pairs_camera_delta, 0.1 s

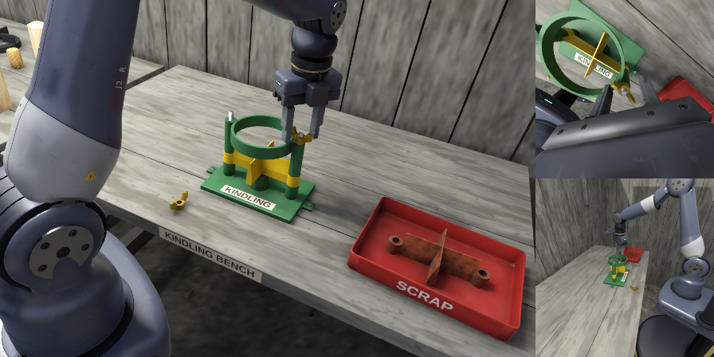R 62 -85 759, -8 80 60, 92 -18 36, 48. Base. Camera 1322, 8 -80 -60

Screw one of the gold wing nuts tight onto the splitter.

position x=+0 y=+5 z=-4 rotation rx=+0.1 ry=+0.1 rz=+0.1 | base forward=+0 left=+0 turn_left=+0.0
